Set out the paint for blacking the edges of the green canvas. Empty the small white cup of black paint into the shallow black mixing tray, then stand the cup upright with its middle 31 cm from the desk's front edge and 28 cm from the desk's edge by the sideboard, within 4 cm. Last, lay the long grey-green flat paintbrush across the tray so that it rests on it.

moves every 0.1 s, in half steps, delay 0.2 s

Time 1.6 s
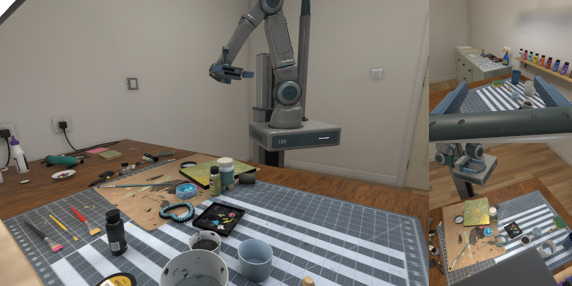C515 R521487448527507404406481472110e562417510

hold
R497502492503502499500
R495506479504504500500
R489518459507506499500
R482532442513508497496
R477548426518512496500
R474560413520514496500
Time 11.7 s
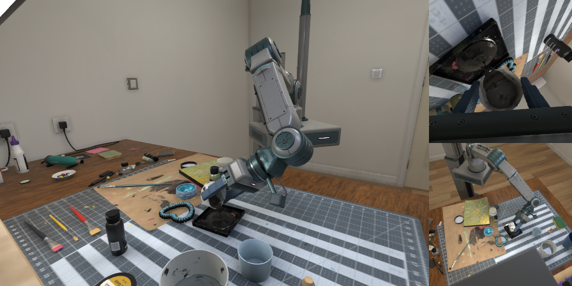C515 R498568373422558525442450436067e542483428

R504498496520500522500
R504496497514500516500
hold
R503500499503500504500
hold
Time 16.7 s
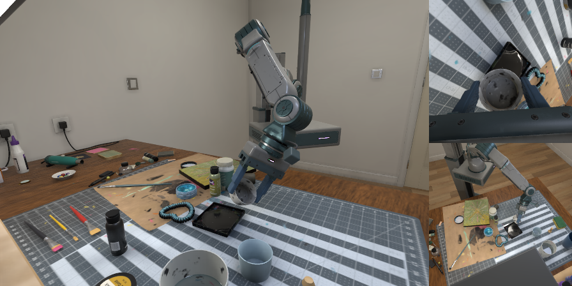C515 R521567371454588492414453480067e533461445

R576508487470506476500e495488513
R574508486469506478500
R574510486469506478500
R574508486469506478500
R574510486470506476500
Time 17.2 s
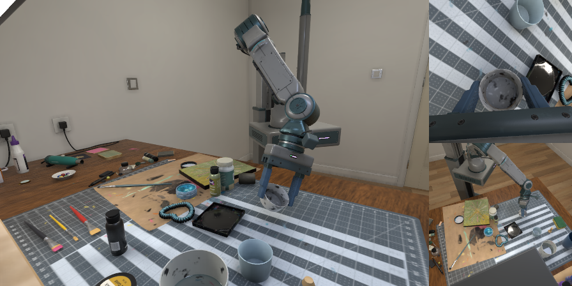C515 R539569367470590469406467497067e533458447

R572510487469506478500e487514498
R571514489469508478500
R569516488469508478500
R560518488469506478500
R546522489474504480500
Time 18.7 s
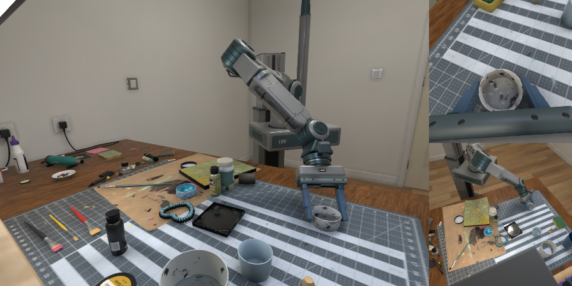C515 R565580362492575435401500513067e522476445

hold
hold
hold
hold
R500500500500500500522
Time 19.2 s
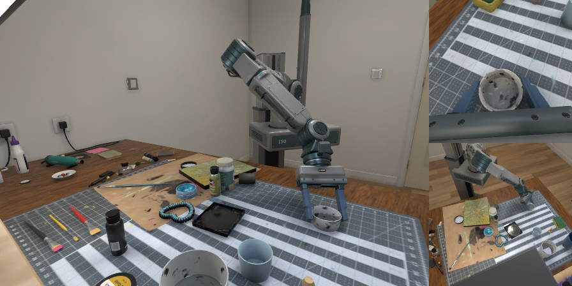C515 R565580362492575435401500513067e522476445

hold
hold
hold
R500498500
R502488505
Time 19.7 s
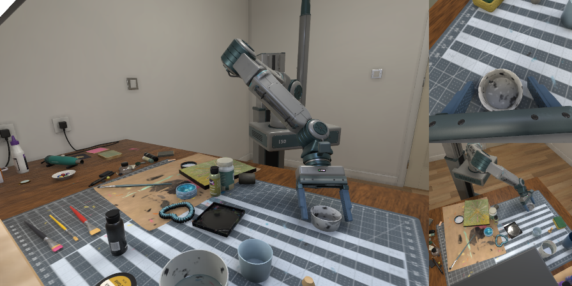C515 R565580362492575435401500513089e522476445

R502472514
R502448523500502500500
R497430528500506500500
R478418536500514500500
R451420545500522500500
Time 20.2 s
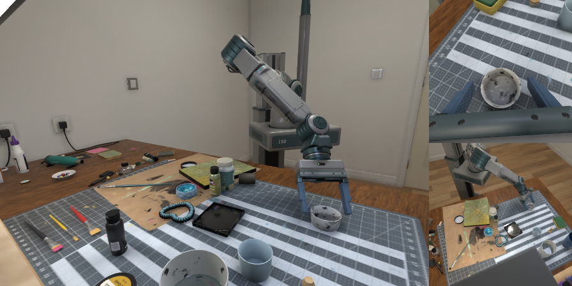C515 R565572365491575435401500513089e523467450

R423432551500530500500
R407450552502532501500
R398464551502532501500e490456569
R393472551500532500500
R391478552500534500500
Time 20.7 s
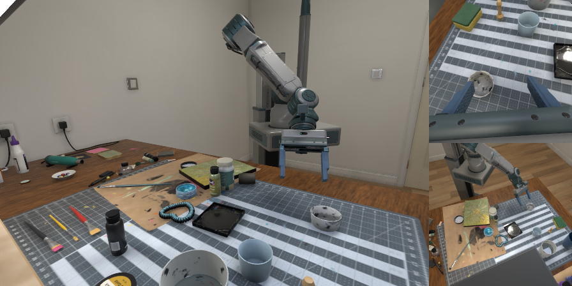C515 R550556377477576438406500534089e523450466

R391482552500534500496
R391484552500534500500
R391486552500534500500e494482551
R391488552502534501496e493488546
R392490551502532501500
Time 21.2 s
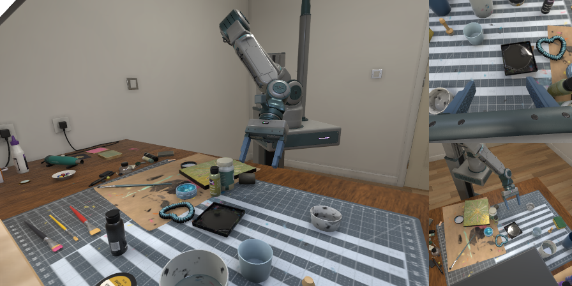C515 R522551390461575447420501560085e521444481

R391492552500532500496
R391494552500534500500
R392496551500534500496
R392498549502532501500e486506522
R394502550500532500496e480512521
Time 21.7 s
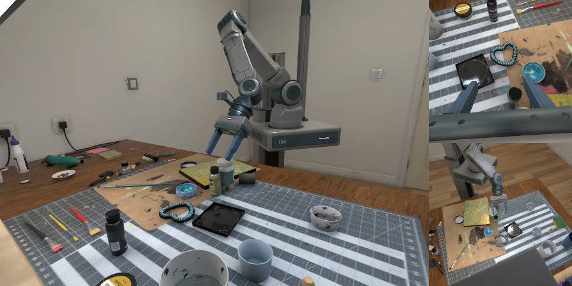C515 R495549403448576461440500580072e520442489

R394504550500530500500e479516519
R395508548500530500496e478520513
R396512546502530501500e475526510
R399516545501530503496
R402522543499528502500
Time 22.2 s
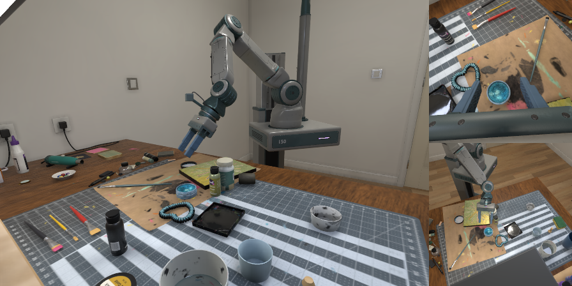C515 R468550415440576476463500593065e514446494

R404528539500526500496
R406536535500524500500
R410544531502522501496e461556494
R417550527500520500500e459564493
R428558522500518500496e462566490
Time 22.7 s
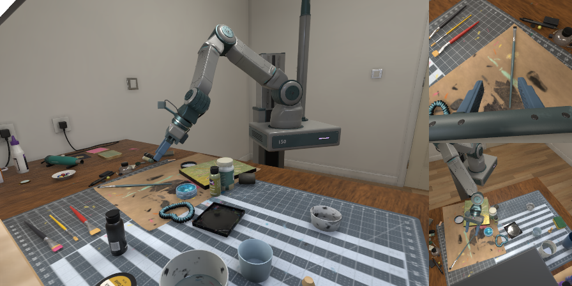C515 R444557425436576491486500599052e506457493

R441560515499514502500
R461550507501508503496
R474536503499504502500
R489518499500502500496
hold
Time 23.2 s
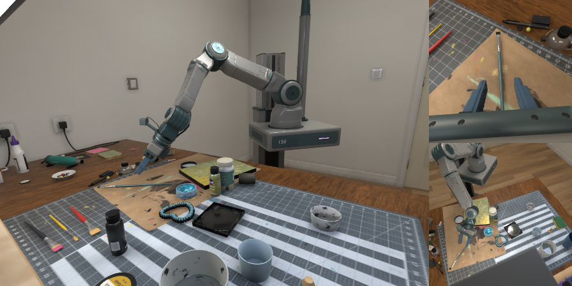C515 R428570429435576499498500600045e499471490

R500498500500500500496
hold
hold
R494508499
R487516500
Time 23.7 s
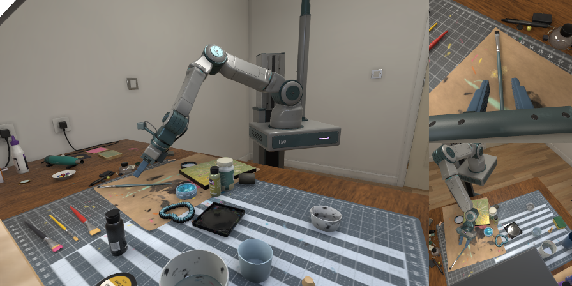C515 R427572429435576499499500600037e499472490

R476528499
R469534500500500500494
R470534498
R474530498500500500493
R480522499
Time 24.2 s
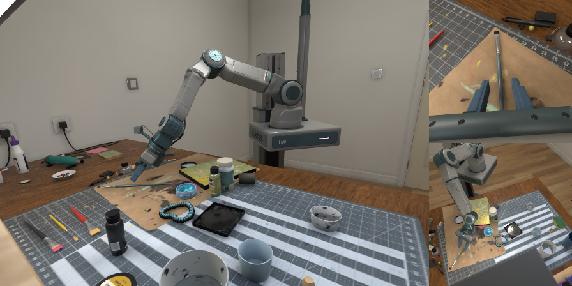C515 R422577429435576499499500600037e496479488

R484518501
R491510500
R496504498499500502497
hold
R500500500500500500493
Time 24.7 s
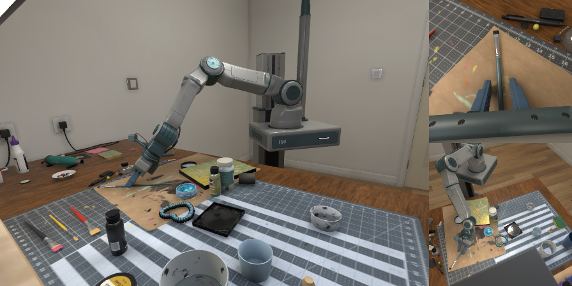C515 R418582429435576499499500600026e495483487

hold
R500498500500500500493
hold
R502500501500500500496
R502500501
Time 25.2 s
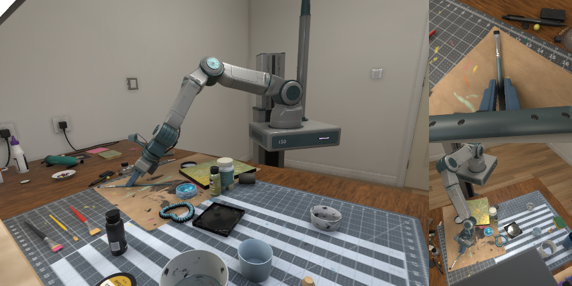C515 R418582429435576499499500600012e495483487

R500500500500500500497
hold
R500500500
hold
hold
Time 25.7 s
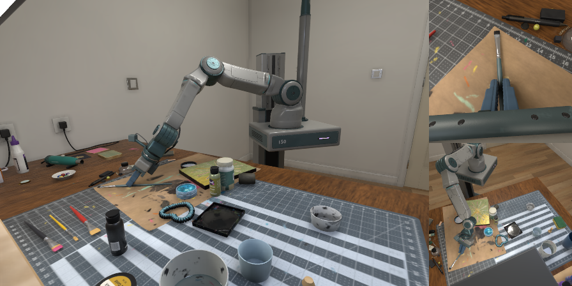C515 R418582429435576499499500600008e495483487

R500486500
R501468498
R504442497500496500500e508462515
R511424492500492500500e513448522
R530414477500484500500e521436520
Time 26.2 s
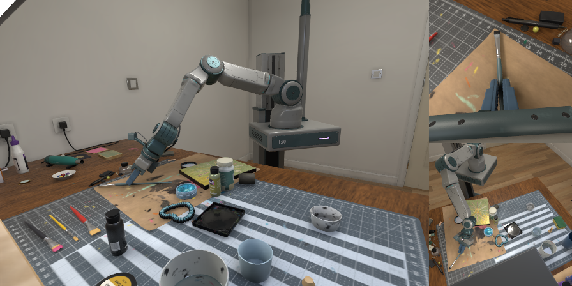C515 R419576428435576499498500600008e496479488

R552418459500478500500e527432514
R574430443500472500500
R583442439500470500500
R590456433500468500500
R591464430500468500500
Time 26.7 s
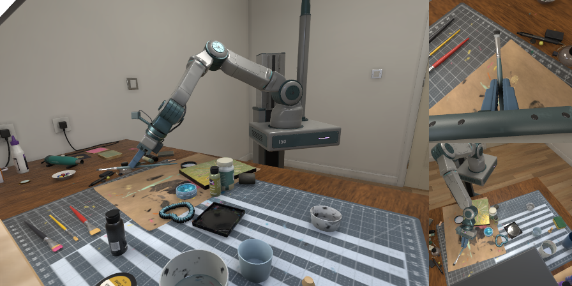C515 R432558418436576486479500598008e503463491

R594470429501468498500e523468489
R594474429501468498500e521474490
R596478430500468500500
R596482430500468500500
R598488431500468500500
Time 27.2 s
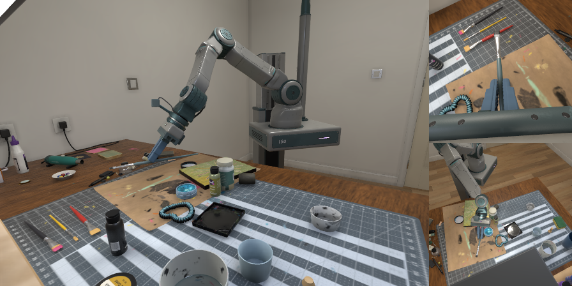C515 R453550402442576471455500589008e509455488

R596492430500468500500
R596500430501468498500e508502475
R593508431501468498500
R591520436498468499500
R587532439498470499500
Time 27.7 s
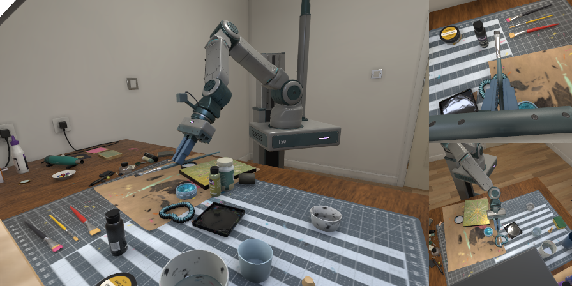C515 R477548385452576456432499574008e512453482

R579550446500472500500
R565566455500474500500
R548578468500480500500
R530578481498486499500e469568478
R516564490500492500500e473558486
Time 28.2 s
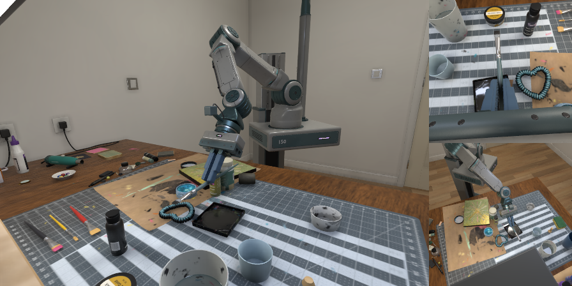C515 R497560371464576446416499555008e510463472

R504546497500496500500
R500522500
R500508500
hold
hold
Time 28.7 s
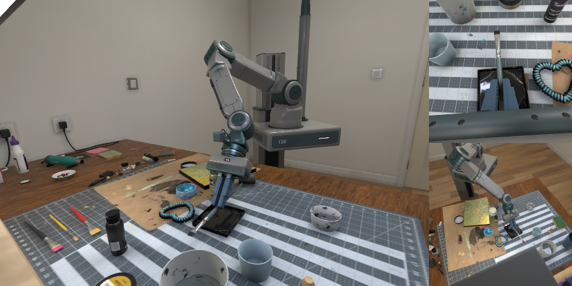C515 R500572370467576444414499550008e506472470

R500506500
R500514500
R500522500
R500522500
R502522501
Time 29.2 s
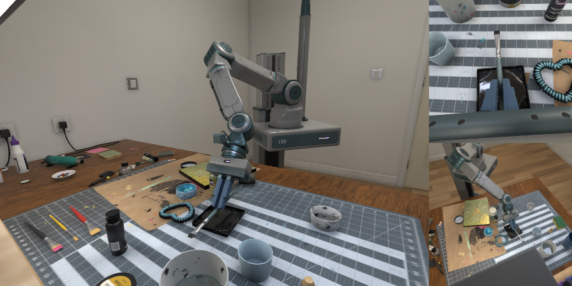C515 R499575369467576444414499550008e505474469

R500518500
hold
R500504500
hold
hold
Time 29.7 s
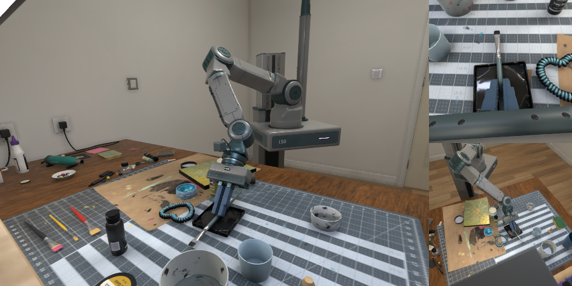C515 R499578369467576444414499551008e504477469

hold
hold
R500500500500500500528
hold
R500500500
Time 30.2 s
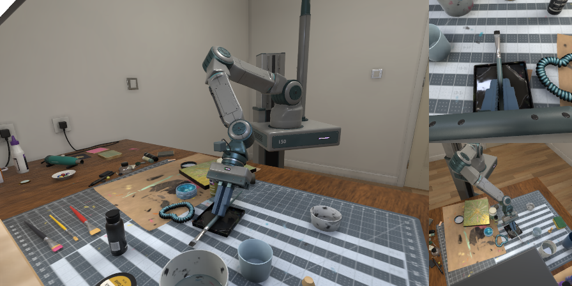C515 R500578369467576444414499551010e504477469

hold
R500498500
R503488504
R506474510500500500507
R511454519
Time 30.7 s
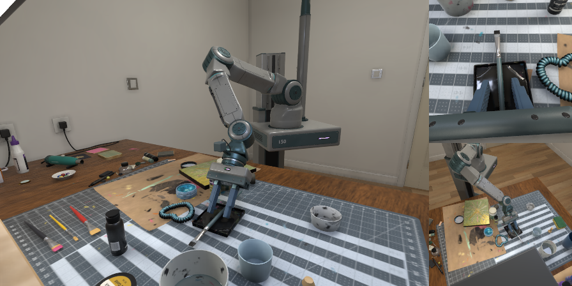C515 R500578369467576444414499551036e504477469

R513434527500500500514
R519416534
R522404536500500500510e534412544
R520408535
R518420531501500498504
